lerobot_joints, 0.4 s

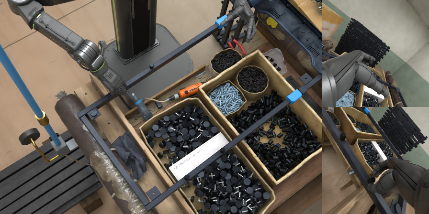R joints 73 112 -80 133 92 -45 -2, 353 -380 213, 0 0 -100, 92 39 0, 27, tips 13 19 104, 20 59 105, 6 60 105, -8 34 55, -18 33 50. L joints 57 40 -46 137 23 -65 134, 489 17 421, 36 -92 -16, -93 -36 -2, 81, tips 13 10 103, 18 -89 104, 3 -89 105, -11 -90 102, -24 -88 86. Torso joints 689. Camera 954 -660 1590, -30 25 -92, 58 82 3
{"right_j1.pos": 73.3, "right_j2.pos": 111.6, "right_j3.pos": -80.3, "right_j4.pos": 132.5, "right_j5.pos": 91.7, "right_j6.pos": -44.6, "right_j7.pos": -2.2, "right_grip.pos": 34, "right_thumb_x.pos": 12.5, "right_thumb_y.pos": 19.5, "right_thumb_z.pos": 104.3, "right_index_x.pos": 19.6, "right_index_y.pos": 59.1, "right_index_z.pos": 105.4, "right_middle_x.pos": 5.5, "right_middle_y.pos": 59.5, "right_middle_z.pos": 105.4, "right_ring_x.pos": -8.1, "right_ring_y.pos": 33.9, "right_ring_z.pos": 55.0, "right_little_x.pos": -17.8, "right_little_y.pos": 33.3, "right_little_z.pos": 49.5, "left_j1.pos": 56.5, "left_j2.pos": 40.2, "left_j3.pos": -46.1, "left_j4.pos": 137.2, "left_j5.pos": 22.6, "left_j6.pos": -65.0, "left_j7.pos": 133.6, "left_grip.pos": 100, "left_thumb_x.pos": 12.6, "left_thumb_y.pos": 10.3, "left_thumb_z.pos": 103.3, "left_index_x.pos": 17.8, "left_index_y.pos": -89.0, "left_index_z.pos": 104.3, "left_middle_x.pos": 3.3, "left_middle_y.pos": -89.5, "left_middle_z.pos": 105.3, "left_ring_x.pos": -10.6, "left_ring_y.pos": -90.1, "left_ring_z.pos": 102.1, "left_little_x.pos": -23.6, "left_little_y.pos": -87.9, "left_little_z.pos": 85.7, "t1.pos": 688.7}

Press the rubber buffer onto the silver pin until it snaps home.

{"right_j1.pos": 72.9, "right_j2.pos": 111.5, "right_j3.pos": -80.9, "right_j4.pos": 132.5, "right_j5.pos": 91.1, "right_j6.pos": -44.0, "right_j7.pos": -2.0, "right_grip.pos": 26, "right_thumb_x.pos": 12.5, "right_thumb_y.pos": 23.3, "right_thumb_z.pos": 104.4, "right_index_x.pos": 19.6, "right_index_y.pos": 55.1, "right_index_z.pos": 105.4, "right_middle_x.pos": 5.5, "right_middle_y.pos": 55.6, "right_middle_z.pos": 105.4, "right_ring_x.pos": -8.1, "right_ring_y.pos": 33.9, "right_ring_z.pos": 55.5, "right_little_x.pos": -17.6, "right_little_y.pos": 33.3, "right_little_z.pos": 49.6, "left_j1.pos": 56.4, "left_j2.pos": 40.2, "left_j3.pos": -46.1, "left_j4.pos": 137.2, "left_j5.pos": 22.5, "left_j6.pos": -64.9, "left_j7.pos": 133.6, "left_grip.pos": 100, "left_thumb_x.pos": 12.6, "left_thumb_y.pos": 10.3, "left_thumb_z.pos": 103.3, "left_index_x.pos": 17.8, "left_index_y.pos": -89.0, "left_index_z.pos": 104.3, "left_middle_x.pos": 3.3, "left_middle_y.pos": -89.5, "left_middle_z.pos": 105.3, "left_ring_x.pos": -10.6, "left_ring_y.pos": -90.1, "left_ring_z.pos": 102.1, "left_little_x.pos": -23.6, "left_little_y.pos": -87.9, "left_little_z.pos": 85.7, "t1.pos": 688.8}
